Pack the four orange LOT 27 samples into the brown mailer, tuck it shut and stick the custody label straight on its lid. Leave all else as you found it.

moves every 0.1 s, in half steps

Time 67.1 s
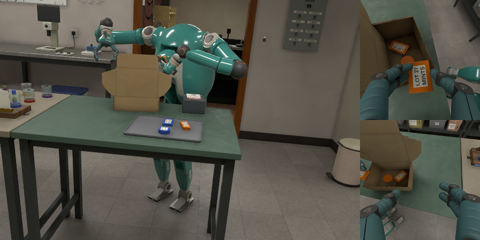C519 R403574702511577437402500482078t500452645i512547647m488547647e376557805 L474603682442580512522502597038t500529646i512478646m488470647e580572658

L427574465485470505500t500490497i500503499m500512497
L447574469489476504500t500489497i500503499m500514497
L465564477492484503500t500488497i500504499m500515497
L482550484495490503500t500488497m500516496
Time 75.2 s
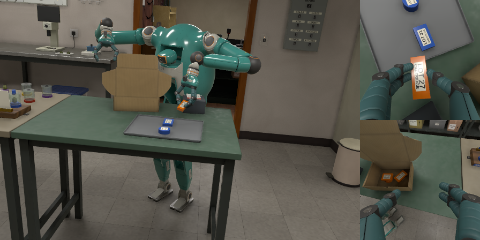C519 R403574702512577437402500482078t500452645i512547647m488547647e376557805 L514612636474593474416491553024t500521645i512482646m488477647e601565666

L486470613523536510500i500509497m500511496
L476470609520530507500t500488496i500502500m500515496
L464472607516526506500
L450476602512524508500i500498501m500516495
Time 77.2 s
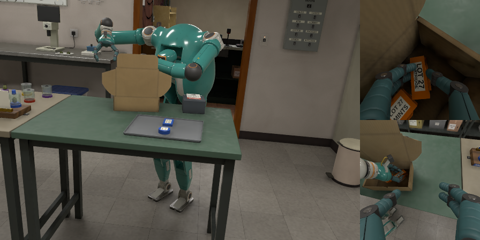C519 R403574702511577437402500482078t500452645i512547647m488547647e376557805 L440623668473587458429512570022t500520645i512485646m488476647e525579663

L494522498t500492498i500497501m500514496
L497516497
L499514499500500500500t500490496i500498501m500514495
Lt500488495m500515495
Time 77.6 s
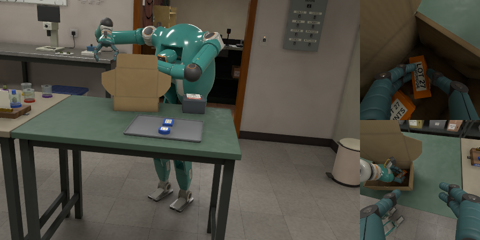C519 R403574702511577437402500482078t500452645i512547647m488547647e376557805 L439625668474586457429513569023t500521646i512485644m488477647e524580664

Lt500486495i500499502
Lm500516495
Li500499502
Lt500490496i500499501m500512496
L501506499t500497499i500500501m500504499
L501504499t500501500i500499500m500499500
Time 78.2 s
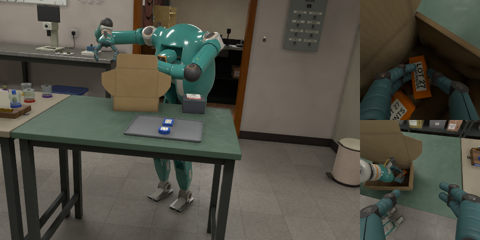C519 R403574702512577437402500482078t500452645i512547647m488547647e376557805 L439625668474586456429513569023t500521646i512485644m488477647e524580664

L501500499t500502500i500498500m500498500
L501496499t500503500i500496501m500497500
L501492499t500504500i500495501m500496500
L503486500500502500500t500506500i500491502m500495500
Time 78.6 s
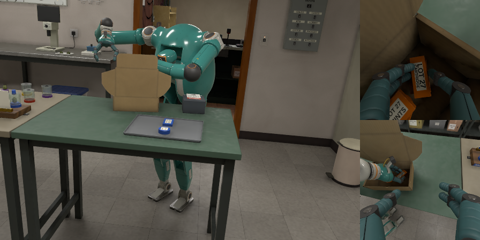C519 R403574702512577437402500482078t500452645i512547647m488547647e376557805 L440624667474586457429513569032t500526646i512481645m488473647e524580664

L510468506500508503500i500491502m500498500
L521448513502516504500
L540432524500530506500t500503500i500494501m500498500
L559426533501544508500
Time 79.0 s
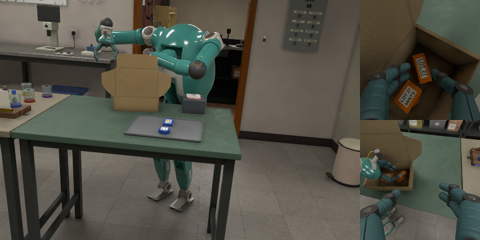C519 R403574702512577437402500482078t500452645i512547647m488547647e376557805 L444614670466586461438511578041t500530646i512473647m488471647e530576659

L573428538502554510500i500497500
L583432536505558510500i500498500
L587432529506556505500
L588428519509550502500
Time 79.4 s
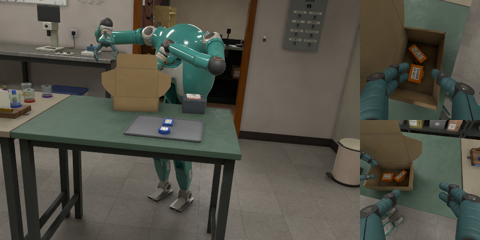C519 R403574702512577437402500482078t500452645i512547647m488547647e376557805 L463597679448583483477506597044t500531646i512470647m488469647e553567652

L587424505508542499500
L584422489510534498500e617436507
L580420472510530498500e613438520
L575422457508528499500e608442529
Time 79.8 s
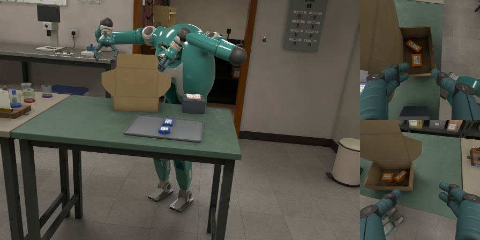C519 R403574702512577437402500482078t500452645i512547647m488547647e376557805 L481580676446584501502500600045t500531646i512470647m488469647e578553653

L569428440506528505500
L558438426503528508500
L545446409501528511500
L533454399501528511500
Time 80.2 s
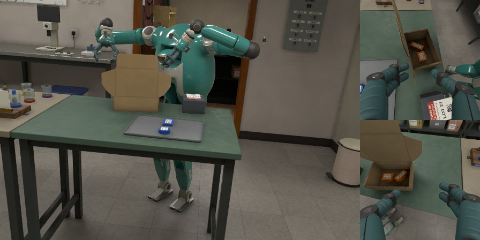C519 R403574702512577437402500482078t500452645i512547647m488547647e377557805 L492567659442580514522499598045t500531646i512470647m488469647e595546661

L529456400502530510500
L526456413502528510500
L520464438502522507500
L516476464500516503500
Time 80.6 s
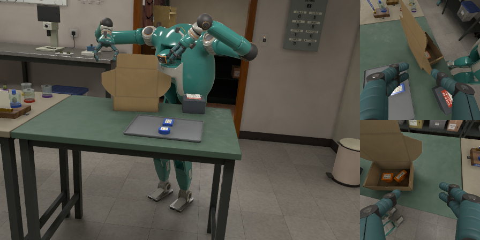C519 R403574701512577437402500482078t500452645i512547647m488547647e376557805 L497559644441577525538499592045t500531646i512470647m488469647e592547659

L509488484499508501500
hold
L500500500
hold
hold
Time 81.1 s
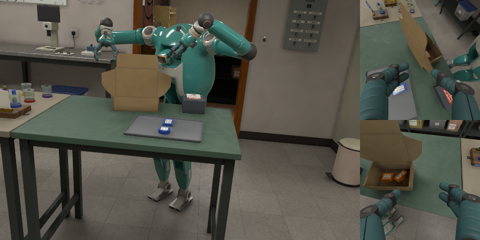C519 R403574702511577437402500482078t500452645i512547647m488547647e377557805 L498557642441576527542500591045t500531646i512470647m488469647e591547658

B500498502
B499494507
B499490512
B499487517
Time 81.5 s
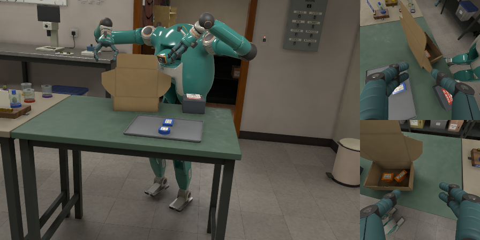C519 R403574701513577437402500480078t500452645i512547647m488547647e374557804 L499557643441576526540500592045t500531646i512470647m488469647e592547661

B499483521
B499479525
B499476529
B498473534
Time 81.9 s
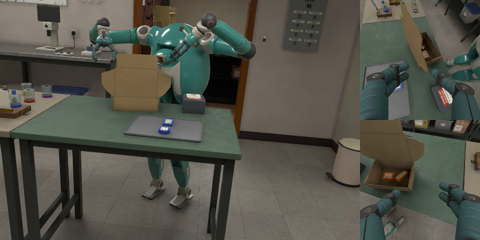C519 R401574698517577438404500473078t500452645i512547647m488547647e365557799 L502557648439576521533500594045t500531646i512470647m488469647e593547673

B498471537
B499468540
B499466543
B498464545
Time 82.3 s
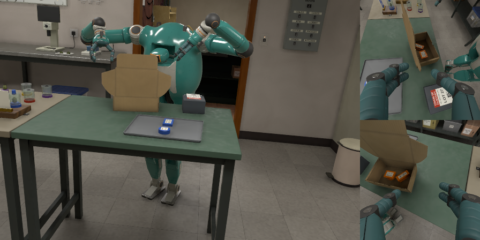C519 R400574694524577441408500462078t500452645i512547647m488547647e352557789 L506557656437576514521500598045t500531646i512470647m488469647e593547691

B498463546
B499462548
B499461549
B498461549
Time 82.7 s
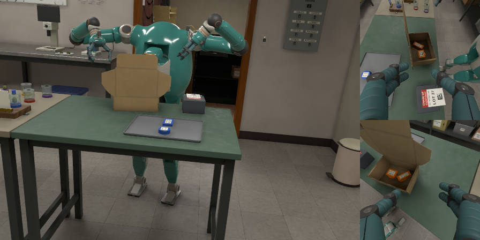C519 R399574688533577445414500449078t500452645i512547647m488547647e338557776 L509557666436576505507500600045t500531646i512470647m488469647e590547713

B498461548
B499461548
B499462547
B498464545
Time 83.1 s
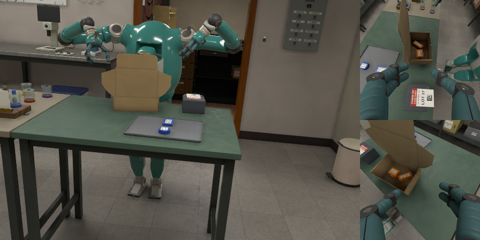C519 R398574683540577450422500437078t500452645i512547647m488547647e326557761 L511557676436576495493500600045t500531646i512470647m488469647e584547735

B498466543
B499468540
B499470537
B499473534
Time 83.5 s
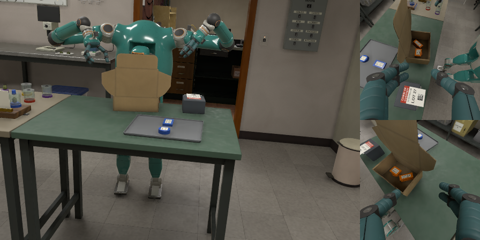C519 R399574678546577455430500428078t500452645i512547647m488547647e317557746 L511557685437576487481500598045t500531646i512470647m488469647e577547752

B498476530
B498480526
B499483522
B499486517
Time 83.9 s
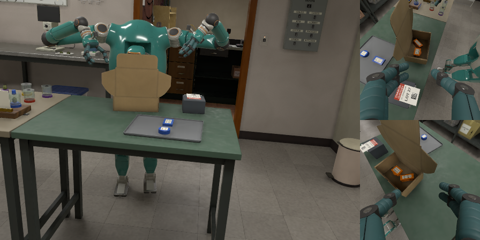C519 R399574675550577459436500423078t500452645i512547647m488547647e313557736 L511557691438576482473500596045t500531646i512470647m488469647e571547763

B499490512
B500494507
hold
hold
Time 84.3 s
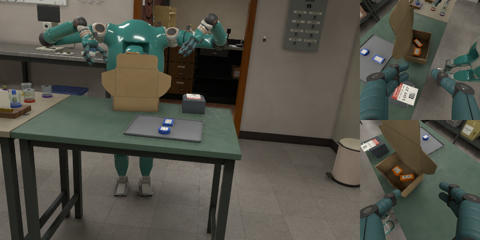C519 R399574674551577460438500421078t500452645i512547647m488547647e311557733 L510557693438576481471500596045t500531646i512470647m488469647e569547766

hold
hold
hold
hold
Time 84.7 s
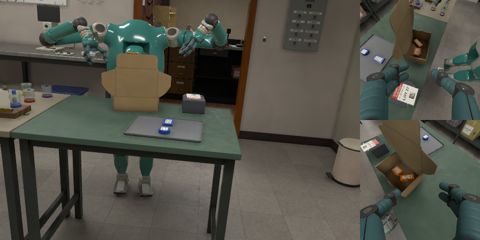C519 R399574674550577460438500421078t500452645i512547647m488547647e311557733 L510557692438576481471500596045t500531646i512470647m488469647e569547766

hold
R503498496507506495500t500505500i500495500m500495500 L493508495505494505500t500498500i500501500m500502500
R505498491515512490500t500512500i500488500m500488500 L485520490512484513500t500495499i500504499m500504499
R508496485526522483500t500512500 L474536483521474522500t500498500i500502500m500503500
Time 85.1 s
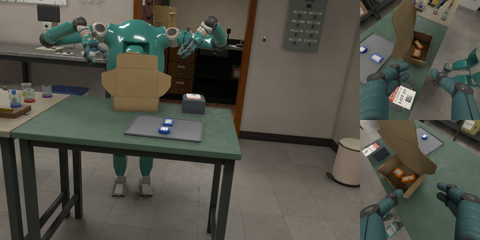C519 R400574673552577462435507424068t500457646i512542647m488542647e312558732 L509559691436574481466495594042t500529646i512471647m488471647e569549766

R509494479537530475500t500511500i500488500m500488500 L465546478528464529500m500501500
R513492476543534471500t500511500i500488500m500488500 L461554475532458532500t500501500
R513492476544536468500t500512500i500488500m500488500 L458554473532456534500
R513492478544536468500t500506499i500495499m500495499 L456554473533456536500
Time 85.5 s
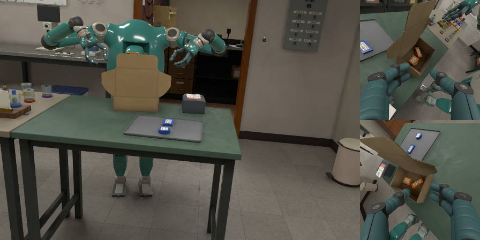C519 R403572668561575473424545453036t500473646i512526647m488526647e316560728 L499571685425561475444461573040t500529646i512472647m488472647e568557767

R513492476544536468500t500502500i500497500m500497500 L456554473533456536500
R513492476544536468500t500505499i500496499m500496499 L457556475532456534500
R513494478545536470500t500513496i500489497m500489497 L455558477532454534500
R513494478545536470500t500503500i500498500m500498500 L455560479532454534500
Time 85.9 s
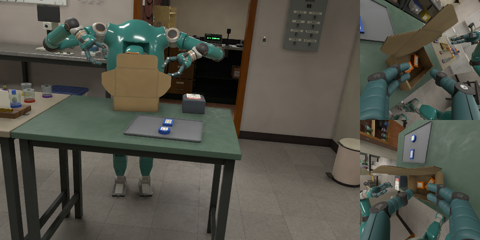C519 R406570663571567479430571493021t500481643i512519645m488520645e320563725 L490583679421548463439431539040t500529646i512472647m488472647e567566768

R513494476543536469500t500507498i500493499m500493499 L455562479534456534500
R509494475543536469500t500494502i500504501m500504501 L457556475534456534500
R509494477544536468500 L458546469533456536500
R509492477544538468500 L459536459533456536500
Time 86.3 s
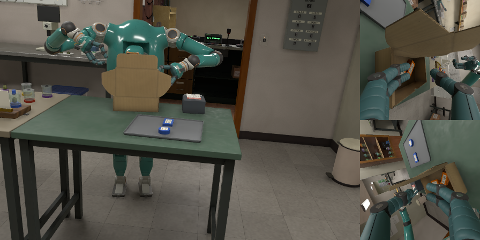C519 R409569658580556479452581535027t500477645i512522646m488522646e322566725 L480594673424539448454411502040t500529646i512472647m488472647e565572768

R511494476544538468500i500502501m500502501 L464532450532458534500
R516494480544536468500 L474528449525466527500
R520494481544536468500 L481530456519474520500e482502466
R524492485545536470500 L490528471509484511500e485506478
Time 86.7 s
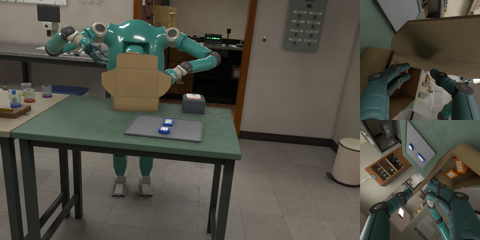C519 R412567654585546474481573566030t500476645i512523647m488523647e323570725 L475600664429535439472406480040t500529646i512472647m488472647e561574760

R531492488544534468500 L496526486e491512491
R531492488543532469500 L502522496502498502500
R527496489541530473500 L502514498
R519494490530524480500
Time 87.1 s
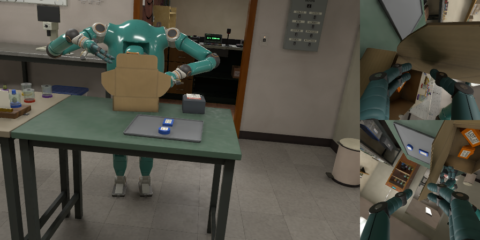C519 R418566651587537466513549586029t500476645i512523647m488523647e324572724 L475603662430534437475406477038t500529646i512475646m488473647e559576759

R511498493518516486500
R505498495509508493500 Li500495501m500498500
Li500494501m500497500
Li500493501
R500500500 Li500492501m500496500
R502500500
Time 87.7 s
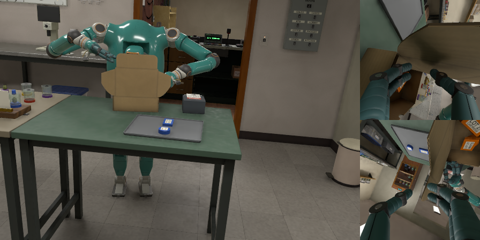C519 R420565650586534463523540589029t500476645i512523647m488523647e324572724 L475603662430534437475406477037t500529646i512476646m488474646e559576759

R512500501 Li500491501m500496500
R525500503498500500500 Li500491501m500496500
R541498505494498503500 Li500490501m500495500
R551498506489496505500
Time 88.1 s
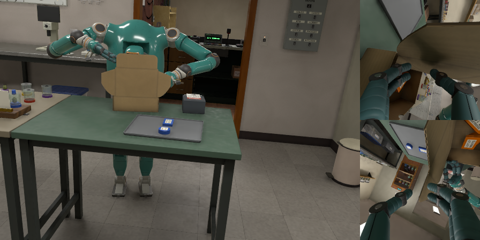C519 R424565651586534463522542588029t500476645i512523647m488523647e326572723 L475603662430534437475406477038t500529646i512474646m488473646e559576759

R547500504477490509500 Li500490501
R533502504465486514500
R517502504454482520500 Li500490501m500496501
R505500505446480523500 Li500489501
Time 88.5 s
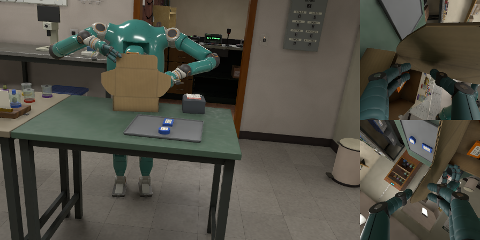C519 R432565652586534463508563577029t500476645i512523647m488523647e330572720 L475603661430534437475406477039t500529646i512474646m488472646e559575759

R499504510444478523500 Lm500496501
R498506514445478525500
R497508523443478525500
R495510529442478523500
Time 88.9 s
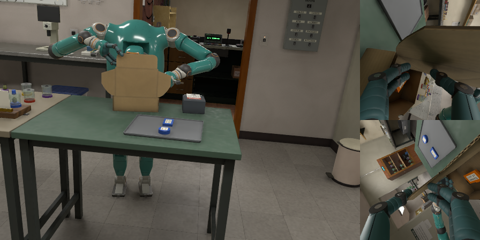C519 R431566654586535463487586549030t500476645i512524647m488523647e327572722 L475603661430534437475406477040t500529646i512473647m488471647e559575759

R496512533442478523500 Li500489501
R498514532443478525500 Lm500498500
R497518529443476525500t500502500 L502512502502500500500
R497522525443476525500i500498499 L502512500i500489500
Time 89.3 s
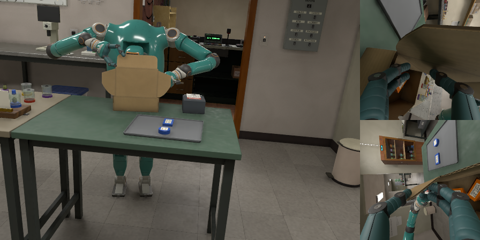C519 R430569662586534462464593500032t500474645i512524647m488523647e323573726 L475603662430534437474406478039t500528645i512473647m488471647e559576759

R498526520443478525500t500503500
R498528516443478525500 Lt500502501
R499530510443478525500t500504500i500497499 Lm500499500
R498532504443478527500 Li500488501
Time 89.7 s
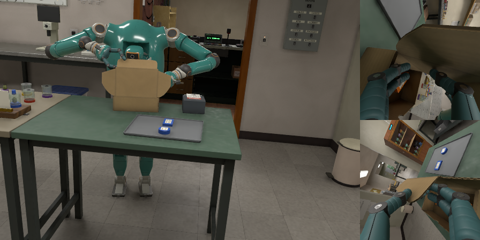C519 R430574666586533462452576457031t500475646i512524647m488523647e320574729 L475603662430534437474406478039t500528645i512473646m488471647e560576759

R500534498443478527500t500504500
R499532494443478525500
R501530492443478525500t500504499i500497499
R501526488445478525500 Lt500502500m500500499
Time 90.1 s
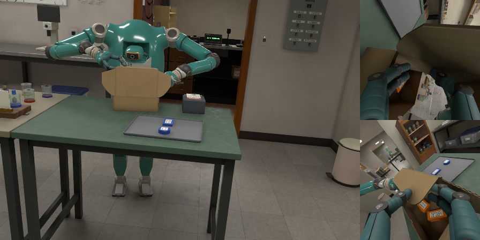C519 R429580666586534462451541423031t500475646i512524646m488523647e320575730 L475603662430534437474406478039t500529646i512473646m488471647e559576759

R501522488452482522500i500497500
R499514490465488514500 Li500487501
R500502496496498502500 Lt500503500m500499500
R500490502529510488500 Lm500499501
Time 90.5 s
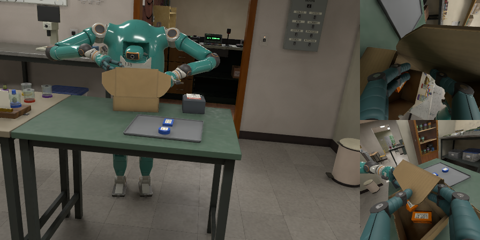C519 R429583664586534463455519413030t500476646i512524647m488523647e320576730 L475603662430534437474406478039t500529645i512473646m488472646e560575759

R500480504548518480500t500503498i500496499
R500478504554522477500 Lt500502501
R502476498556522477500 Lt500501500i500492501
R503474492558522477500 Lt500496499i500501500m500503499
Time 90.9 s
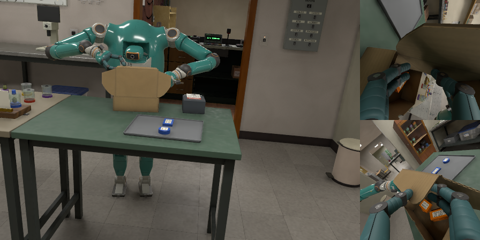C519 R429578665586534463449556434028t500477644i512523647m488523647e320575729 L475603662430534437474406478042t500531646i512473646m488471647e559575759

R503472488557522475500t500501500 Lt500492498i500504499m500506499
R501476490558522477500 Lt500499500i500497500m500499500
R499484494556522477500t500500501 L500504500i500494501
R496490497554522477500 L500500502i500492502m500494501
